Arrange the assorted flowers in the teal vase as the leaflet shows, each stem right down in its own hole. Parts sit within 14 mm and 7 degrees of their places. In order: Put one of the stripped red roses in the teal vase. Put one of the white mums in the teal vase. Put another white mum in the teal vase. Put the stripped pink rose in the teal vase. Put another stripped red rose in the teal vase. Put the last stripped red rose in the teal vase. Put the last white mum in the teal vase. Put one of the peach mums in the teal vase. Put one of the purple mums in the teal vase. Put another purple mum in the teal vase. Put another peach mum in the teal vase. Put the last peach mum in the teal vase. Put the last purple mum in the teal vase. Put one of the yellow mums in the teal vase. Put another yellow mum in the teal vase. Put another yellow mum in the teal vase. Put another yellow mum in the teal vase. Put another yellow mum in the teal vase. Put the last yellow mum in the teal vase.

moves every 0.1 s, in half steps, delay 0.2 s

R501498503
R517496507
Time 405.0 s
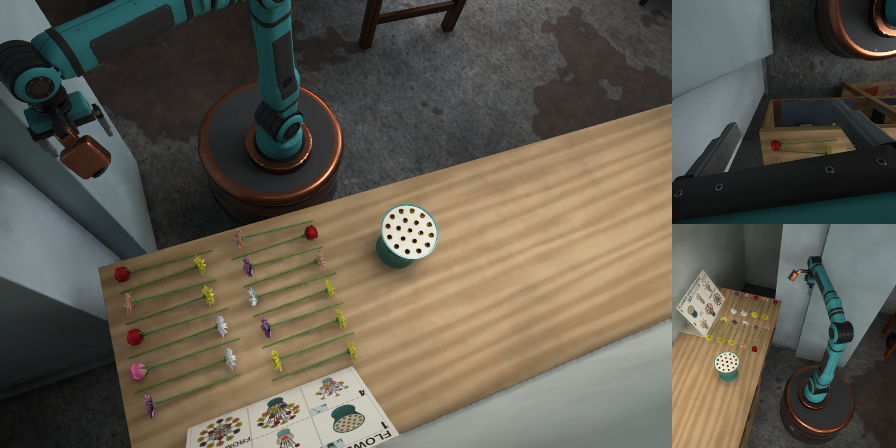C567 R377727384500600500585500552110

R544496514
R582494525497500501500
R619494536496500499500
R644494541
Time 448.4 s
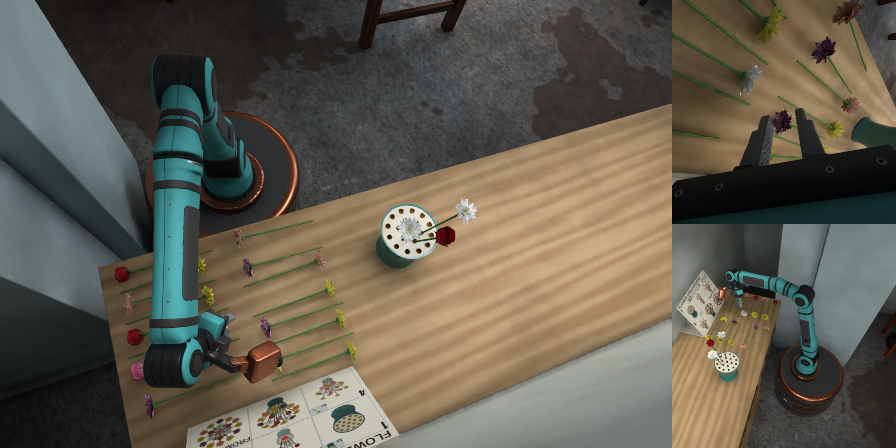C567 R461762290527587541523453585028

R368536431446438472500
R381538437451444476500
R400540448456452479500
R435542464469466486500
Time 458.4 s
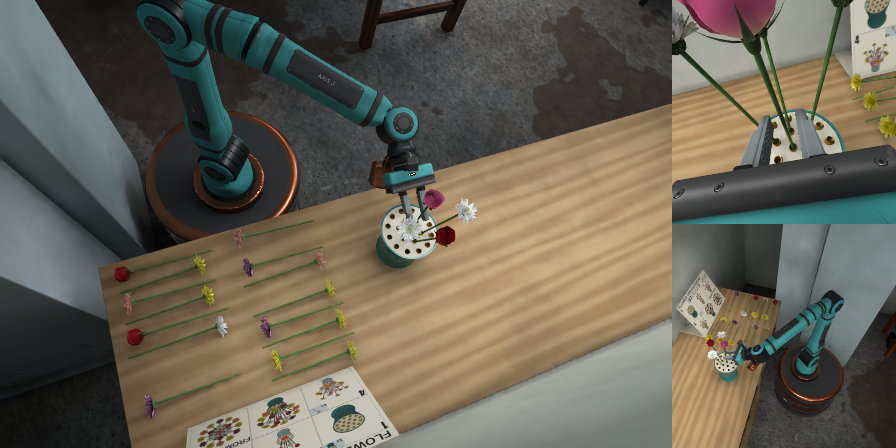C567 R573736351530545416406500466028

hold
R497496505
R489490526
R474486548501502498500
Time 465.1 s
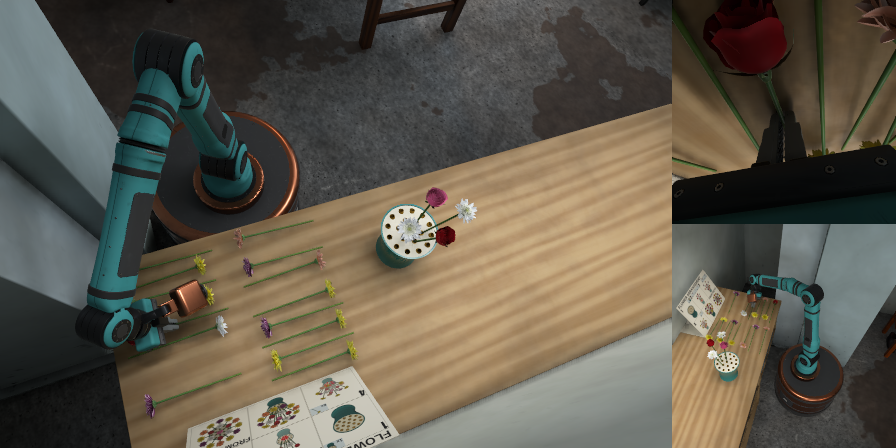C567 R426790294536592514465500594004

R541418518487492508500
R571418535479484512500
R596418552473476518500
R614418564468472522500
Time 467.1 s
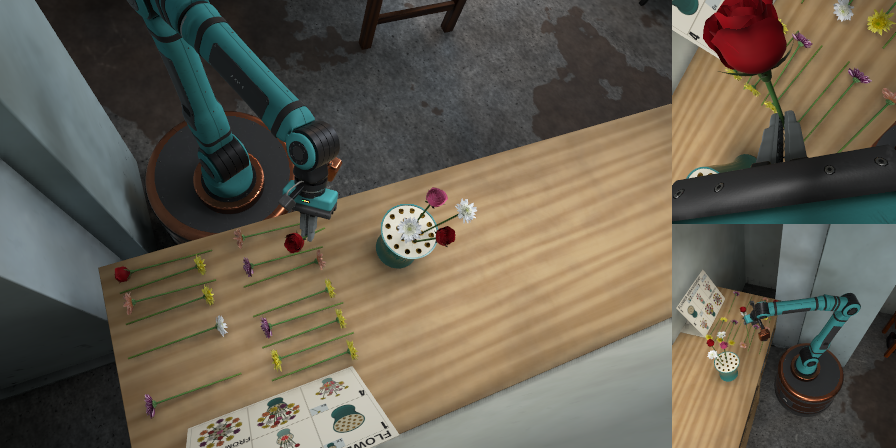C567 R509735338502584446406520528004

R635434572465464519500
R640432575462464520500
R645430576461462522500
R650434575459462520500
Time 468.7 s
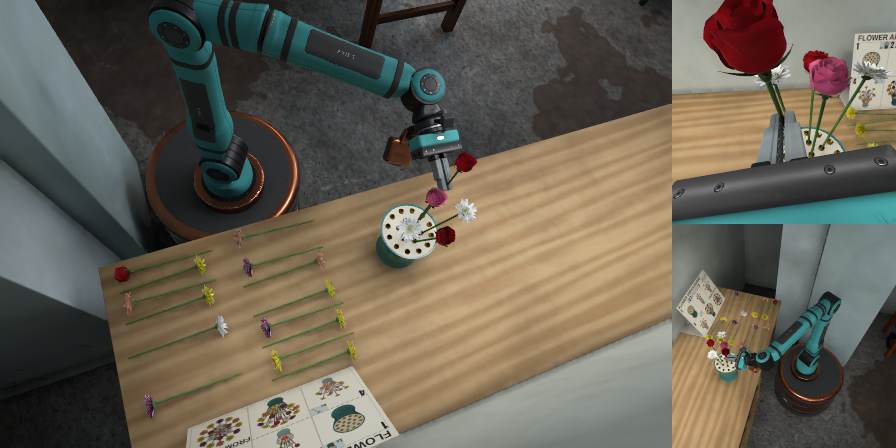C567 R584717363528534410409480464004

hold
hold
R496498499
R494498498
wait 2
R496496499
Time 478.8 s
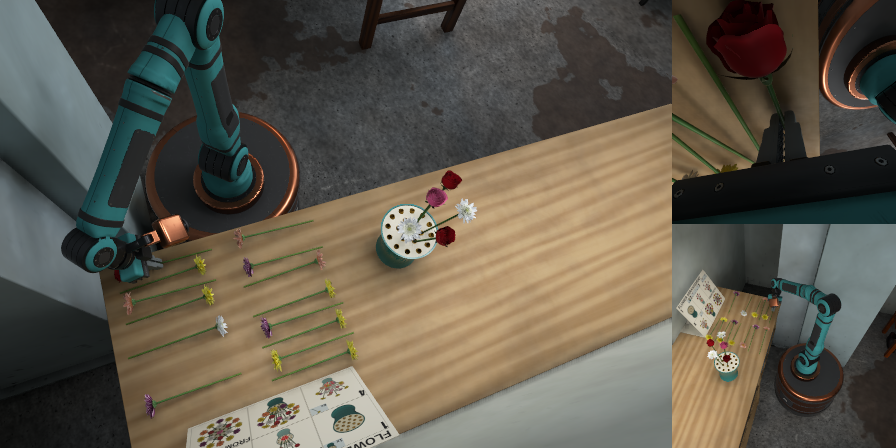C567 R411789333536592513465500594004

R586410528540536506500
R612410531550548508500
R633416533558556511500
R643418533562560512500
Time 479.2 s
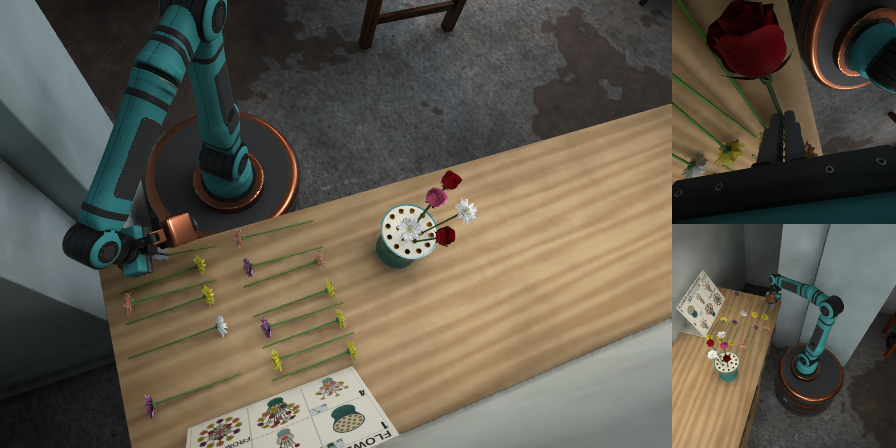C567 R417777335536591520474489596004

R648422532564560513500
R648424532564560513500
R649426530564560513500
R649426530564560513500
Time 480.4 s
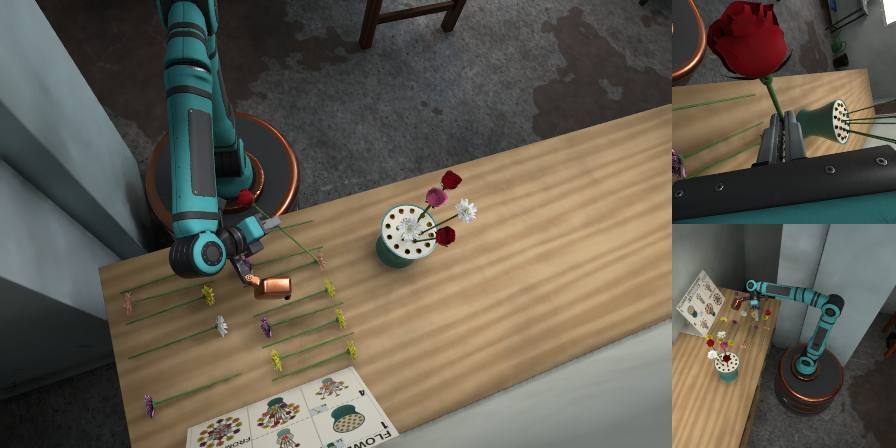C567 R491738348561555556560421512004

R648424518569558513500
R648424518569558513500
R647426516569558513500
R645430515569558513500
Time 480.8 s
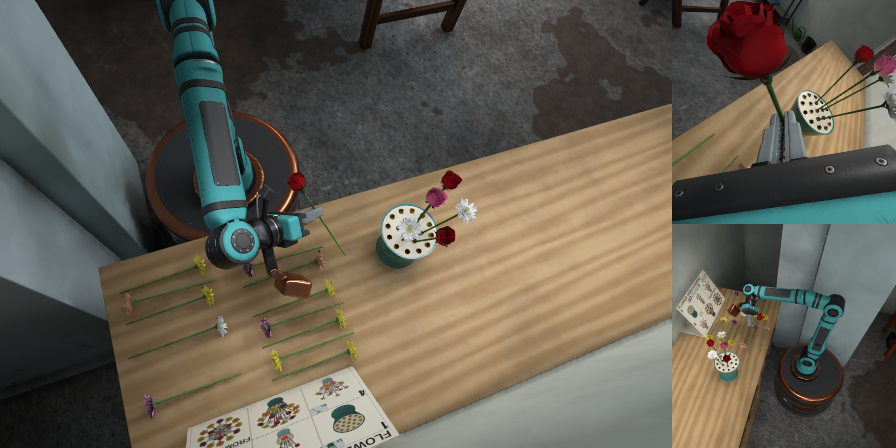C567 R515726351575540552563431463004

R643436514569558513500
R639446511567558512500
R627464510562554512500
R608484509555546512500
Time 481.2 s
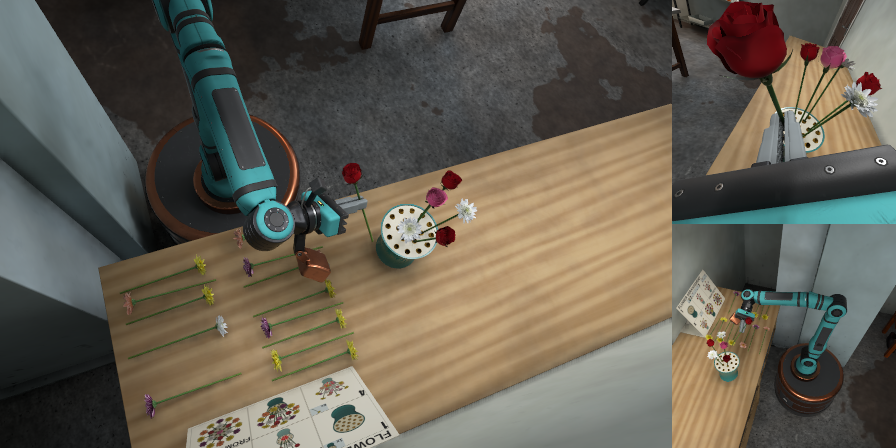C567 R539716354587530540549459423004

R580510507540534508500
R554526503525522505500
R529524501
hold
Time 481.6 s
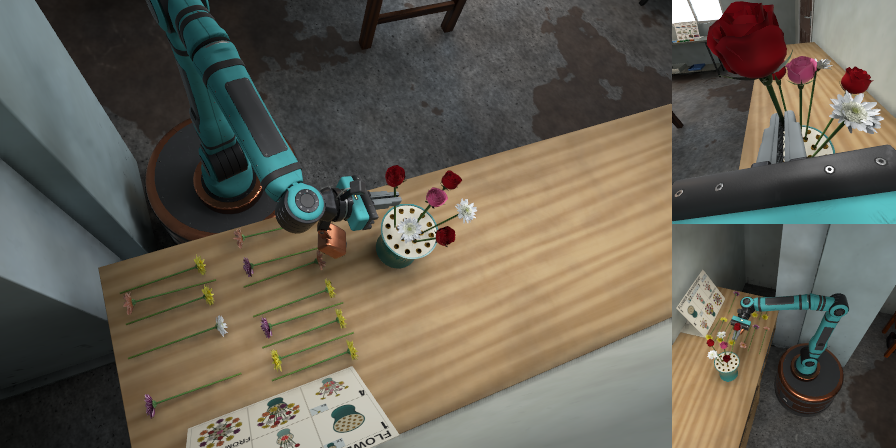C567 R556714355593526526531487406004

R502506501
hold
hold
hold
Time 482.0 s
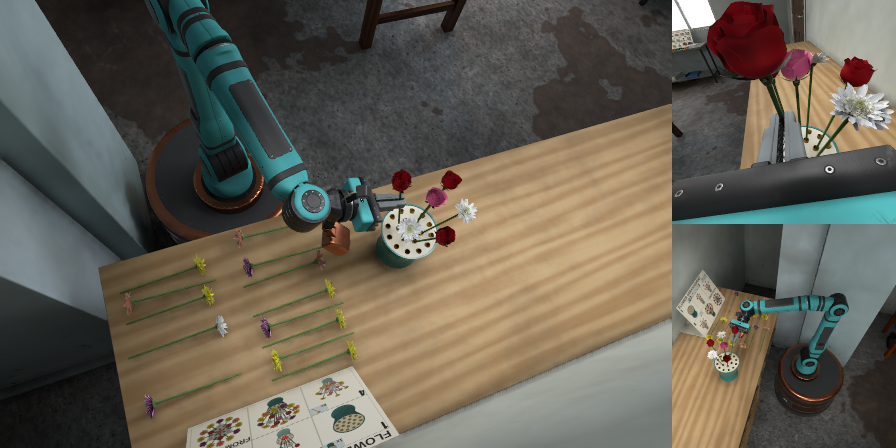C567 R559717355594526524527490404004

hold
hold
R497496501
hold
hold
R497498501
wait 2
R499504502
R501510503
R503522502
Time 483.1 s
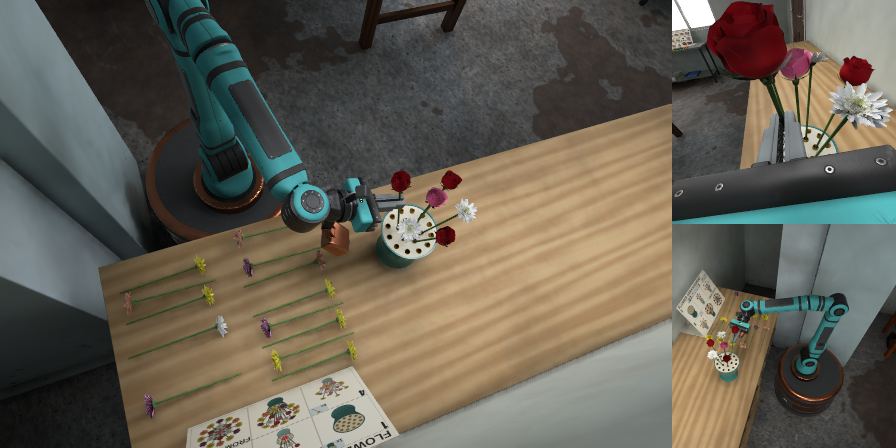C567 R558717355594526524527490404004

R506532502
R512548501
R513560499
R514564500
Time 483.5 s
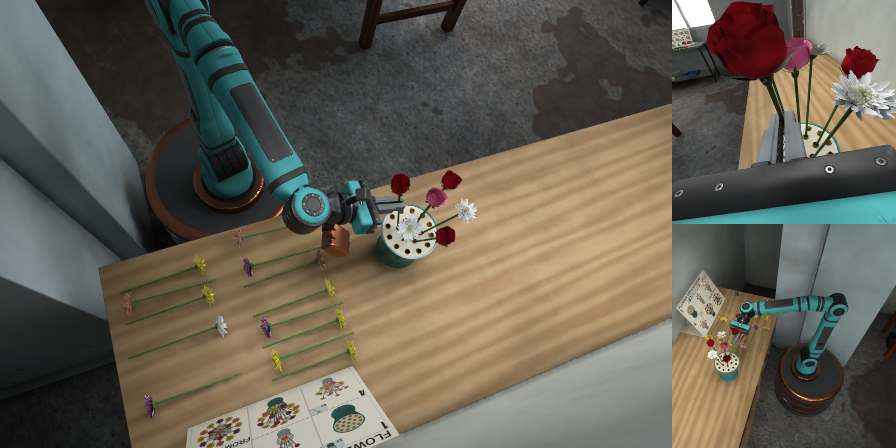C567 R559721355594526524527490404004

R513560499
R509548501
R506532502
hold
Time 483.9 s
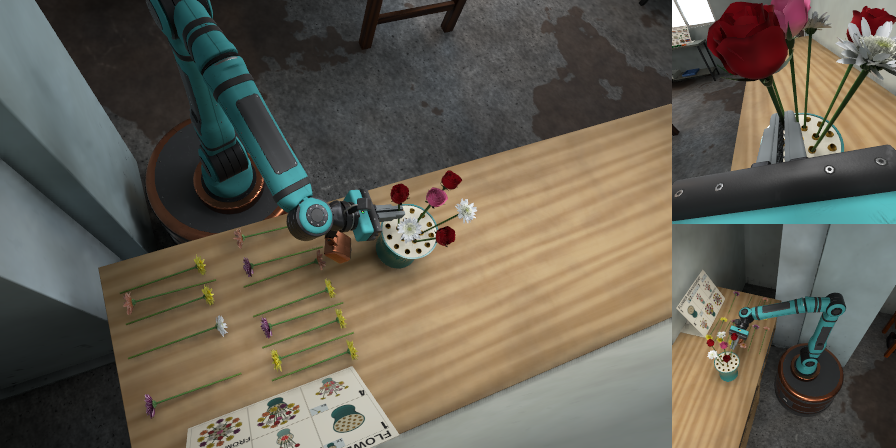C567 R562731354594526524527490404004

hold
hold
hold
R500502500502500501524
hold
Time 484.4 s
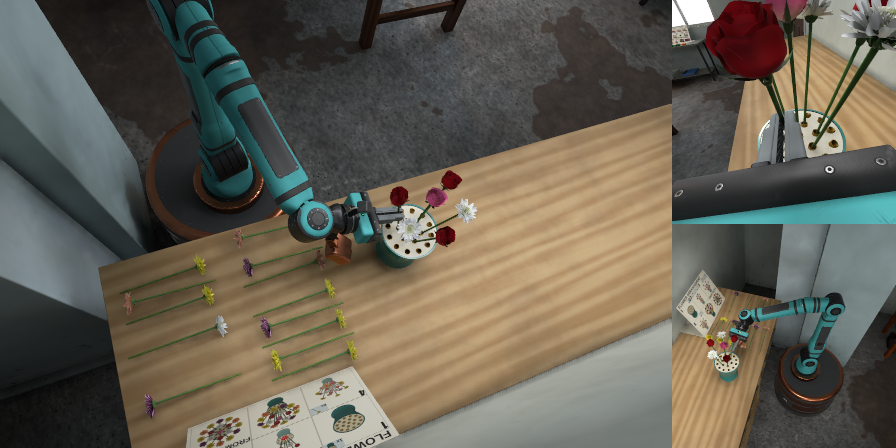C567 R562734355594525524527490404004

hold
hold
hold
hold
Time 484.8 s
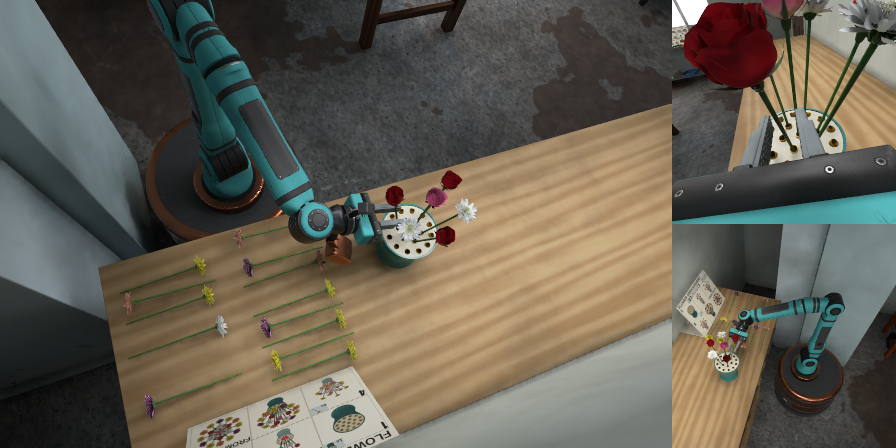C567 R562734354594526524527491404028

R475496495
R444498486499500502500
R410506469495500511500
R383518451490500525500
R363534434486502541500
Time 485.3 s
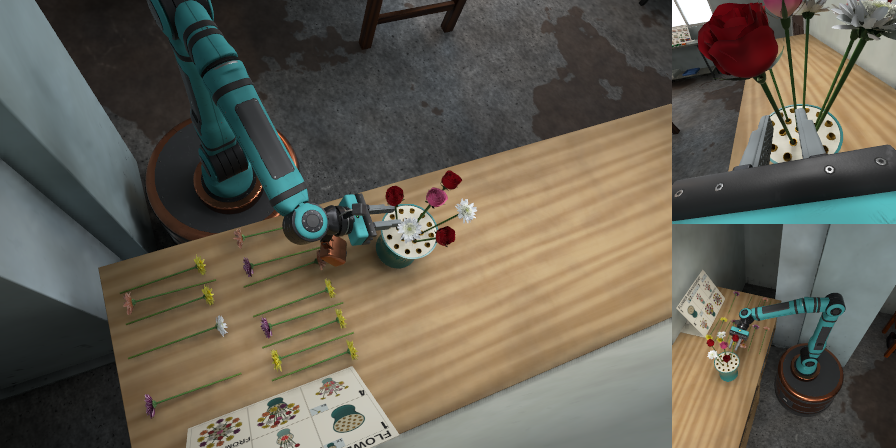C567 R557734353593526524527491404028

R349546422483502556500
R343556413480502564500
R340558408478502570500
R336560406479502573500
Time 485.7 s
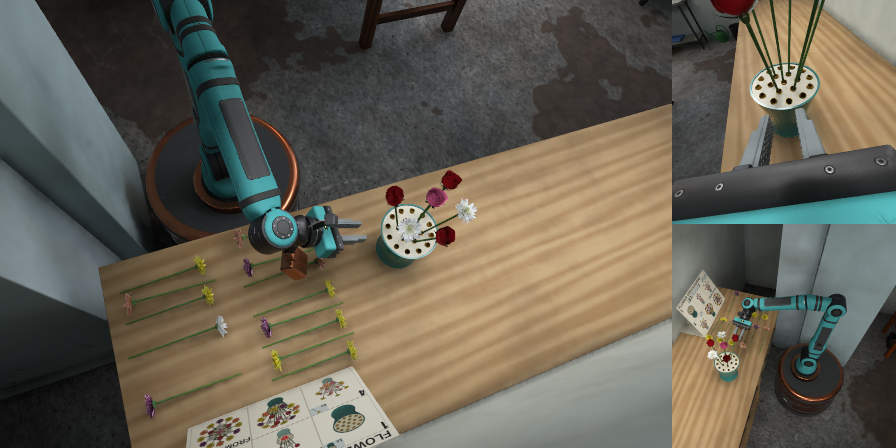C567 R536740342585548521529490405028

R333556404478502575500
R330556404476502576500
R330554404478502577500
R330552404478504577500
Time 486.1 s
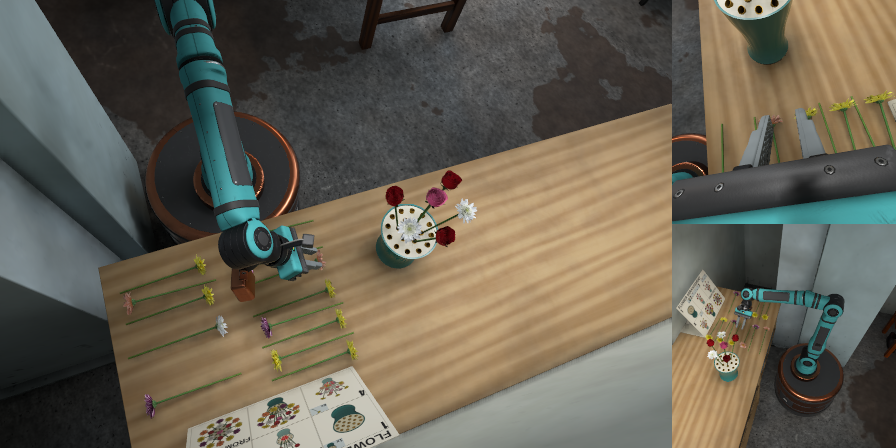C567 R509750327559579512532491406028

R331548403478504577500
R330548402478502577500
R329546403478502577500
R330544404478502577500
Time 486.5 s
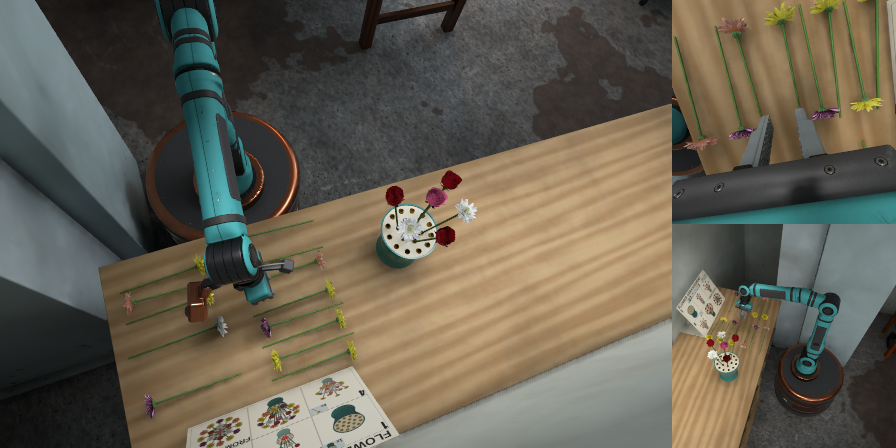C567 R482759311522598501534494406028

R334544407479502576500
R348546417482500568500
R369550429485500557500
R403548450489500541500
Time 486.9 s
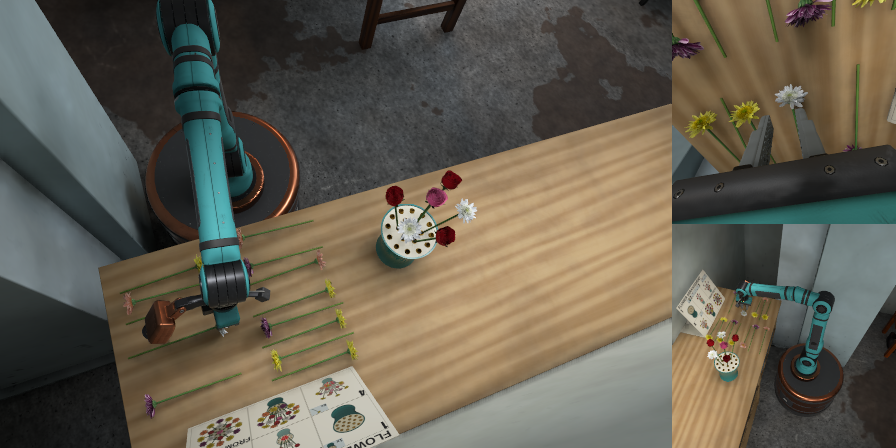C567 R455767296480598490535498406028

R435546467492500526500
R465532483
hold
hold
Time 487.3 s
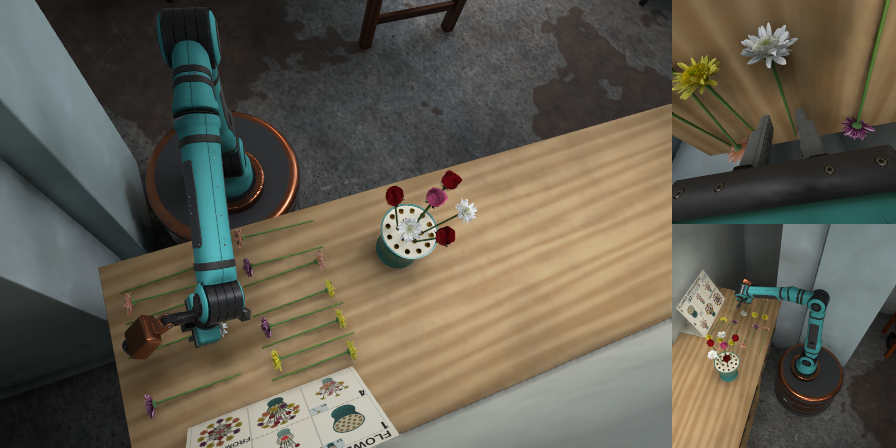C567 R440774288461591486535500406028

hold
hold
hold
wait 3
R494512501
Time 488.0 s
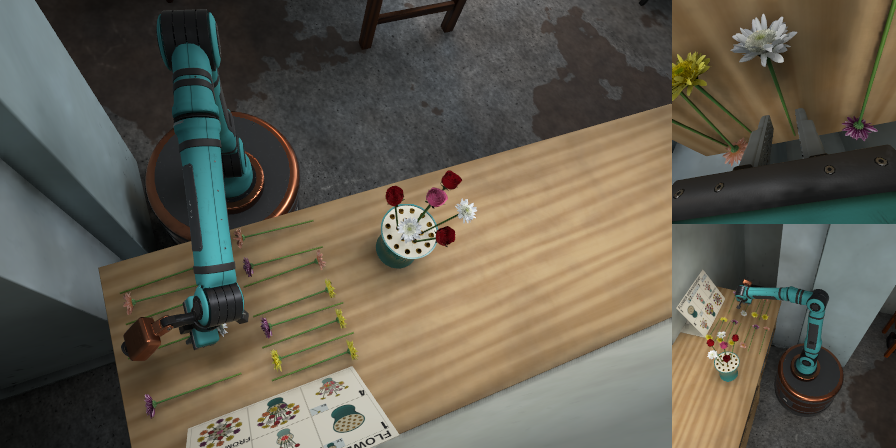C567 R438777287458590485535500406028

R488528499
R479546495500498500500
R476554493
R476552493
R480546494
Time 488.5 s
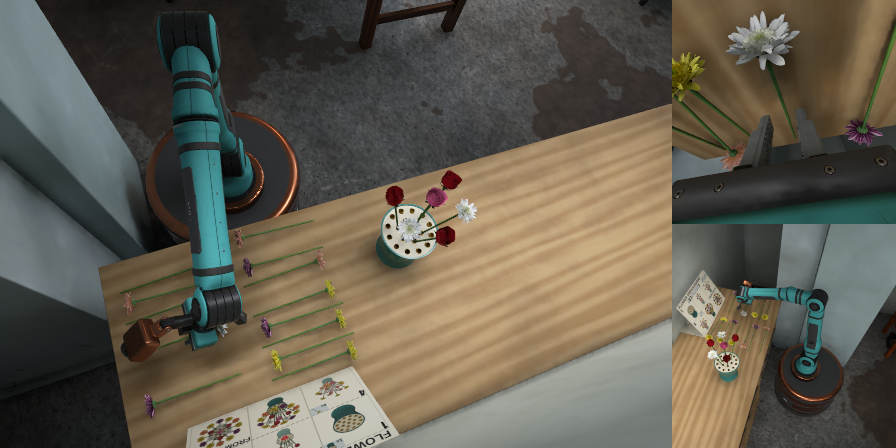C567 R436781286458590485535500406028

R485532497
R491518499
R494506501
hold
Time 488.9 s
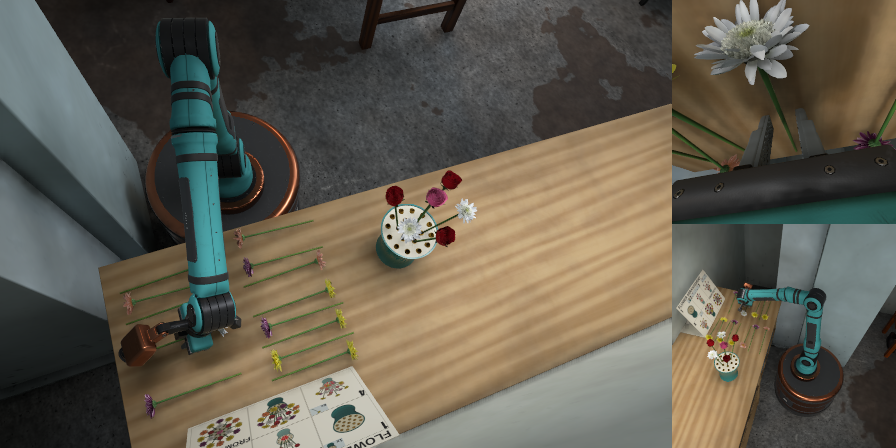C567 R433789285459590484536500407028

hold
hold
R502498501500500500478
hold
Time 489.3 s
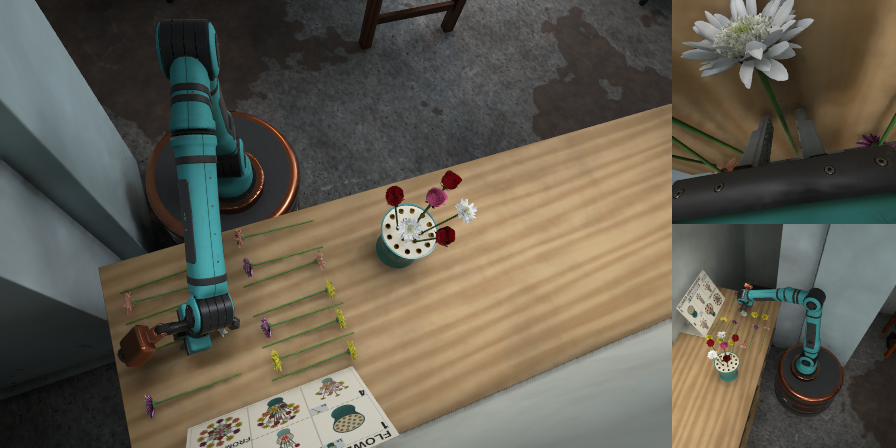C567 R432790285459590484536500407028

hold
hold
hold
hold
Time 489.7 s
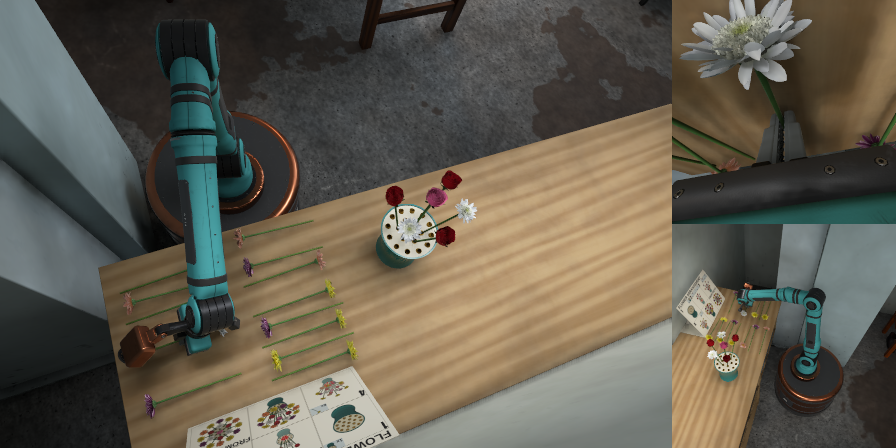C567 R432790285459590484536500407004

R501468503
R504438505501498503500
R521410522507484517500
R543400540517468536500
R559406558524454550500
R567414566527446560500
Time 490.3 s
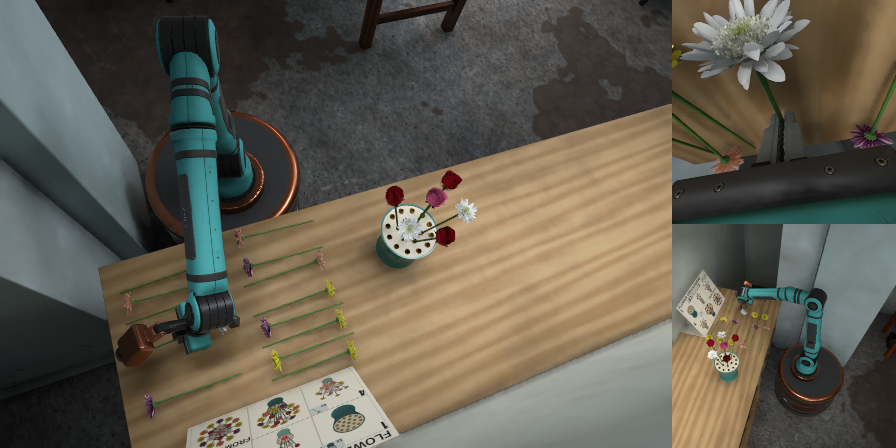C567 R433783285457589484538502407004

R568424574527442563500
R570432575529442564500
R570434578529442564500
R573436577529442564500
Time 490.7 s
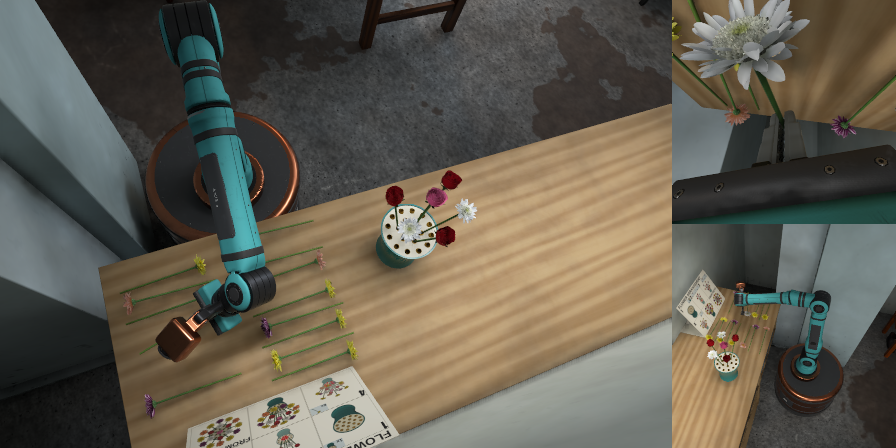C567 R443769295436575480558529424004

R575436578528442565500
R575438578528442565500
R577440578528444565500
R577440578526444564500
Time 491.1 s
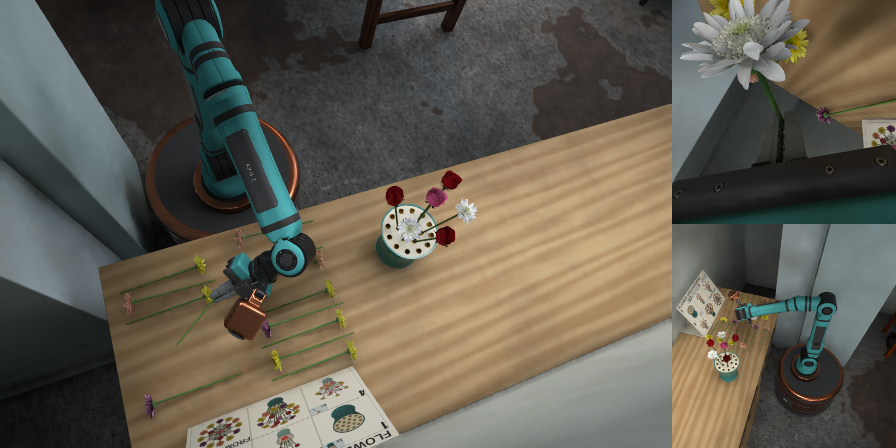C567 R455758307422552466562562452004

R582442579526444564500
R583442577528444565500
R586444576528444565500
R587444578528444565500
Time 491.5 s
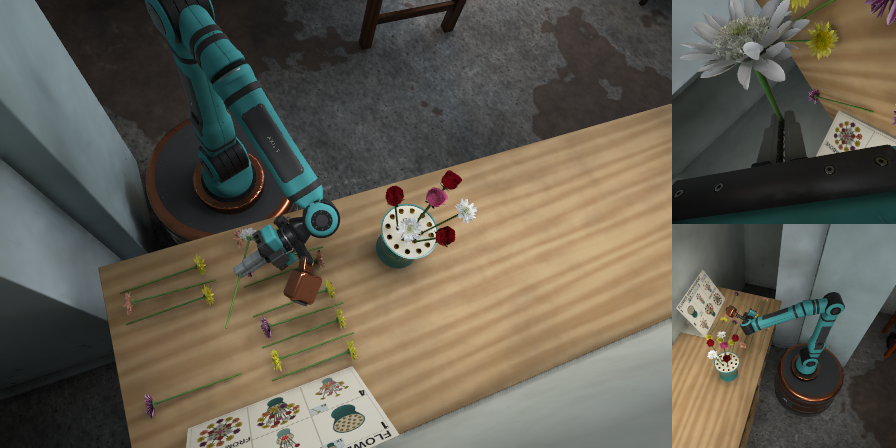C567 R468748320421529446545587481004

R590444577527444567500
R593446579527444567500
R596446579527446567500
R599446578527446567500
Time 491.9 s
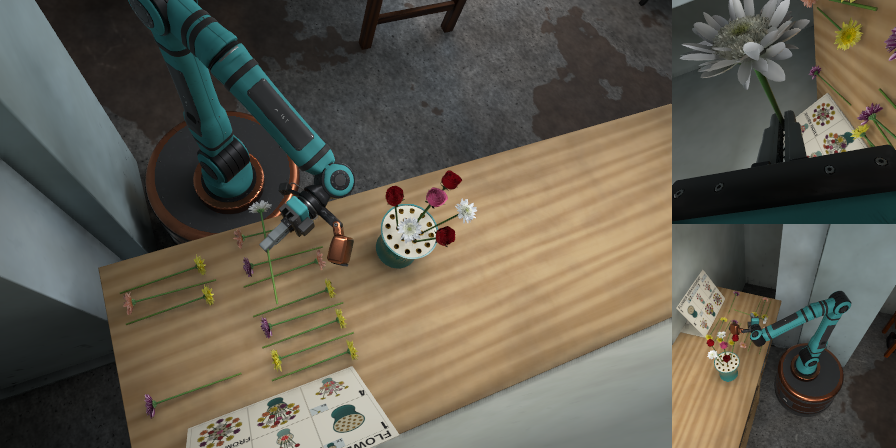C567 R481740331432513428516599503004

R605446577525446569500
R609446578525444569500
R617448576525444569500
R623448575525444569500
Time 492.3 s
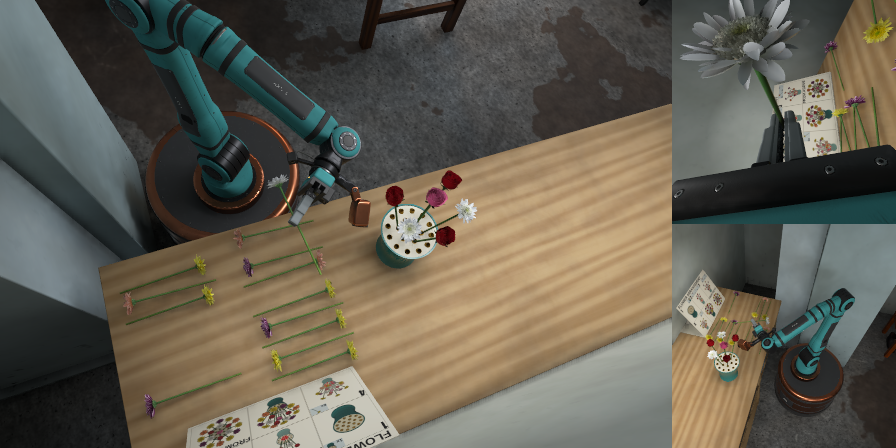C567 R497732344454504411474595517004

R630448573525444569500
R636448570523446569500
R640448565523444569500
R643452560522444571500
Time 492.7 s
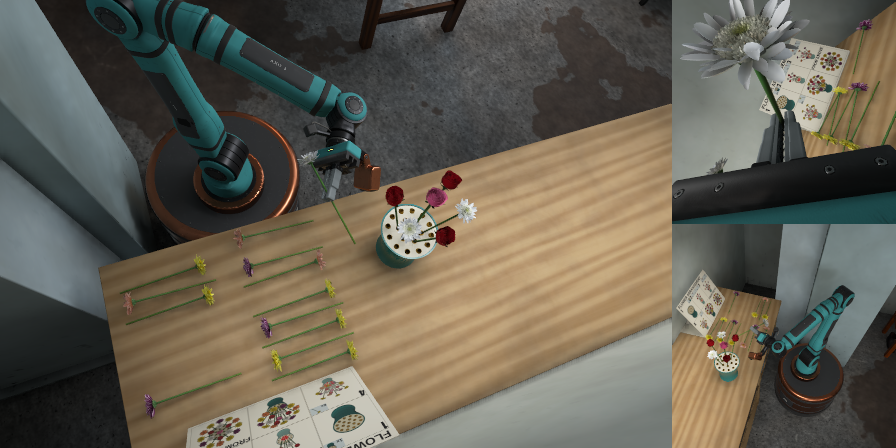C567 R519723358486506401431571514004

R650458548520444570500
R651466531517444570500
R647480505513448565500
R632494485509454557500
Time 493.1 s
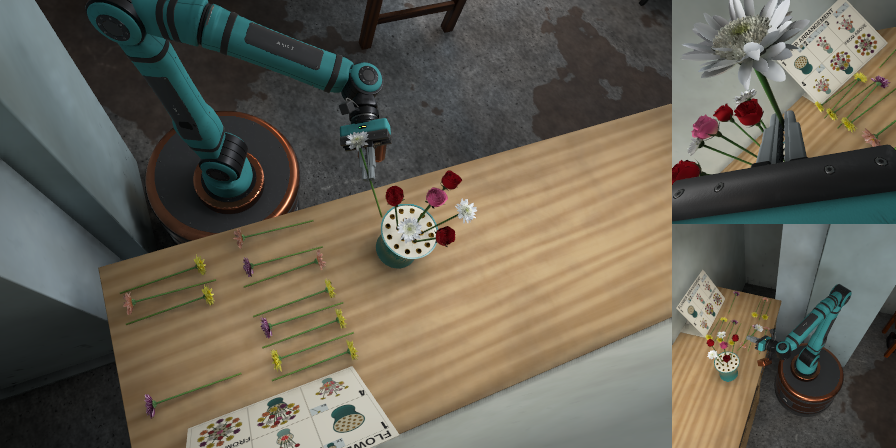C567 R542715367511518402407537496004

R599514473506466541500
R561526474505478525500
R530524484
hold
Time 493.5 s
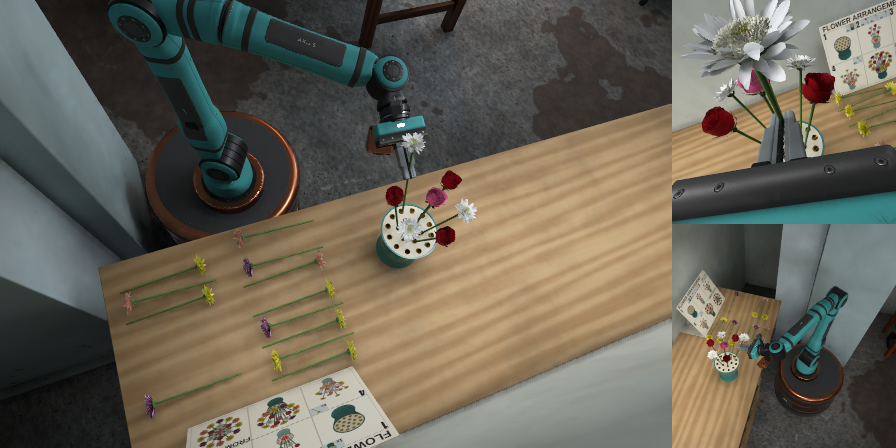C567 R564714367527531409404505473004

hold
hold
hold
hold
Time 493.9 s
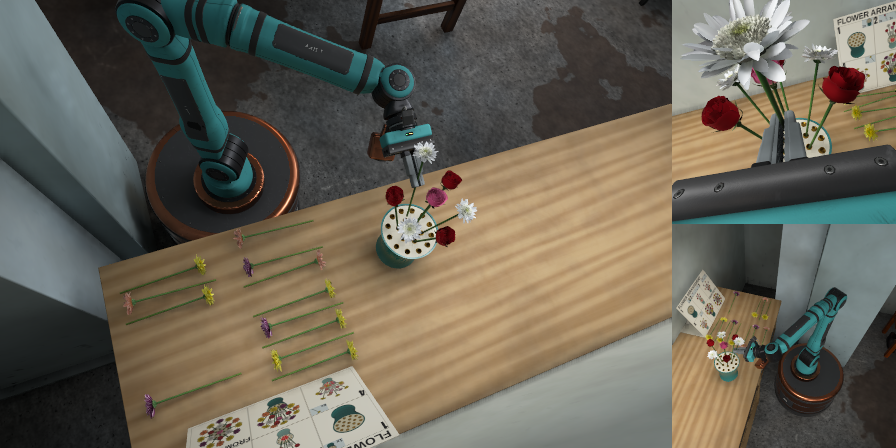C567 R568717365530534411405501468004

hold
R496496499
hold
hold
R496498499
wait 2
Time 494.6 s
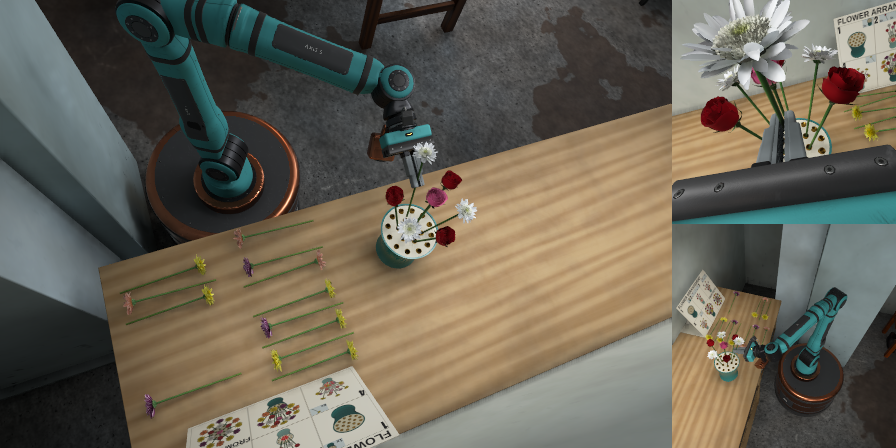C567 R568717364530534411405501468004

hold
R497502501
R498508499
R499520497
R502532494
R501548491
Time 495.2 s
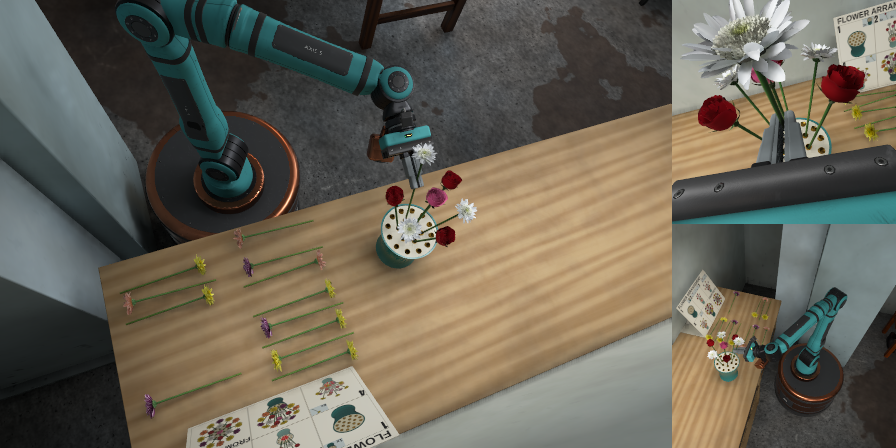C567 R568718364530534411405501468004

R504560488
R504564488
R504560488
R501548491
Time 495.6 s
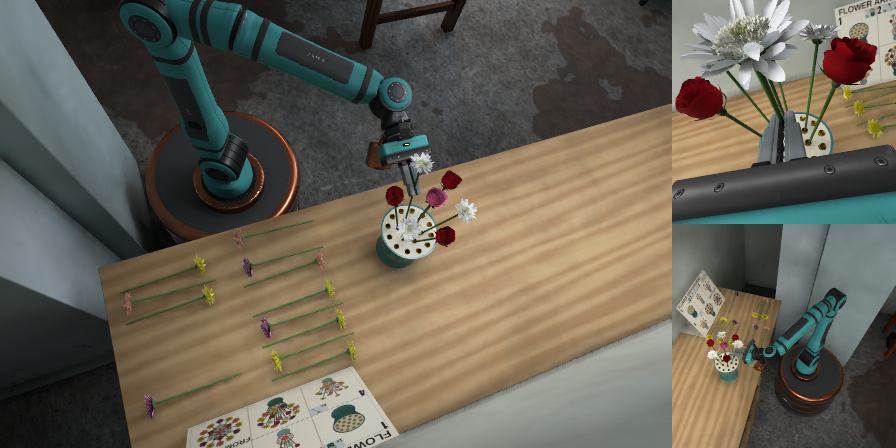C567 R568725363530534411405501468004

R500530493
R498516496
hold
hold
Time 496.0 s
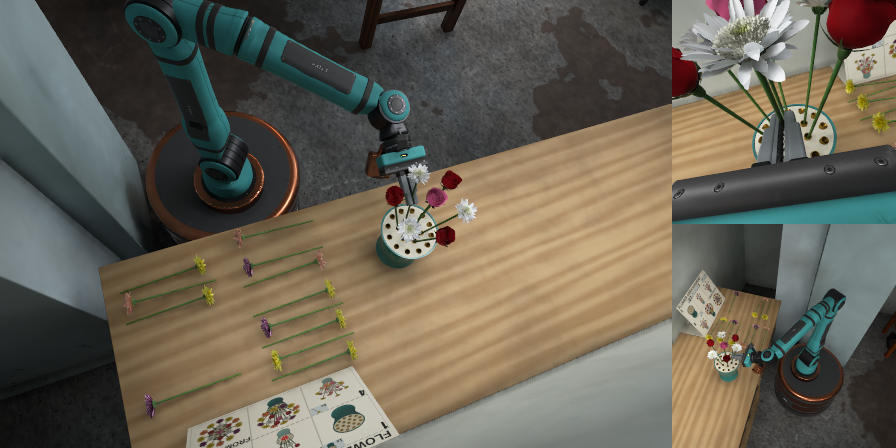C567 R569733361530534411405501468004

hold
R499498502500498500524
hold
hold
R497496501500500500500
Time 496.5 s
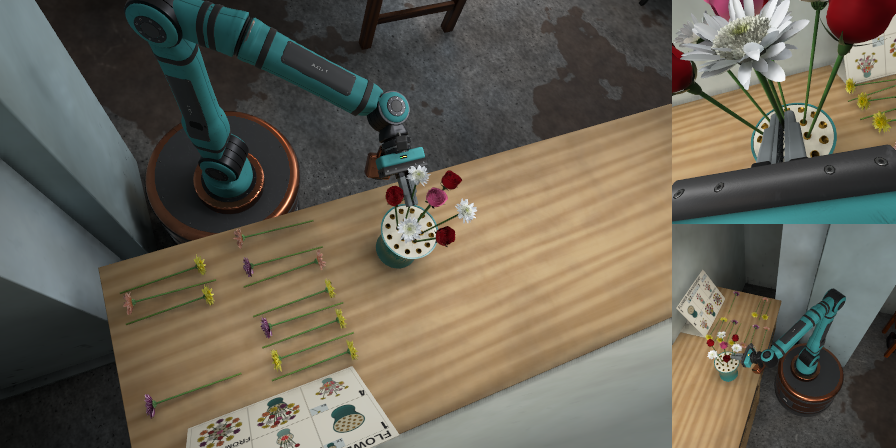C567 R569734361530534411405501468004

hold
hold
R489496526
R476496552501502498500
R452498562503512485500
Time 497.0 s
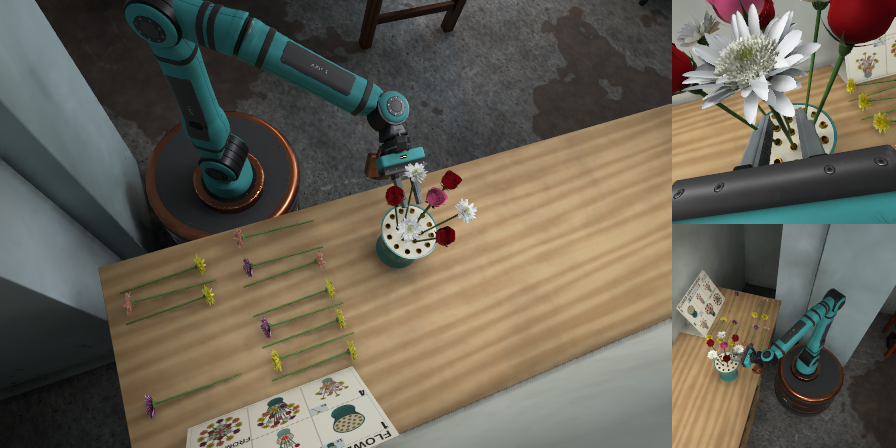C567 R569734361531534411405501468028

R428506552507526469500
R406516530510538451500
R396520510510548439500
R388522493512552433500
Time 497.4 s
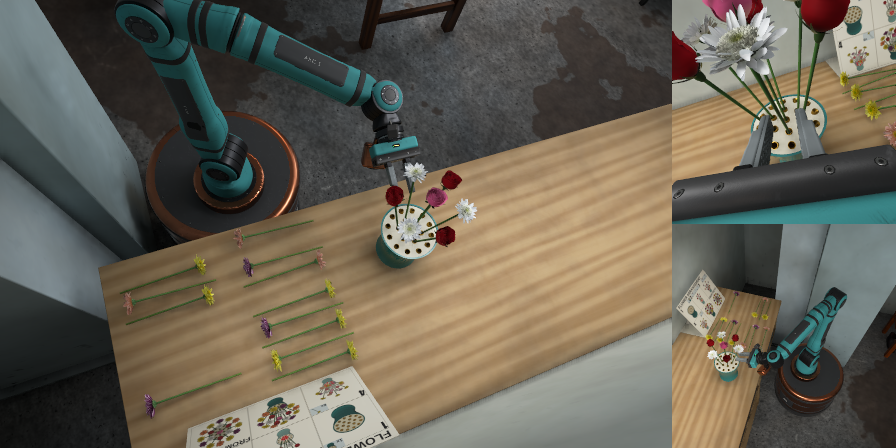C567 R563735369528533410404508473028

R388524483512556430500
R387524477512556430500
R388526476509558431500
R388526476509558431500
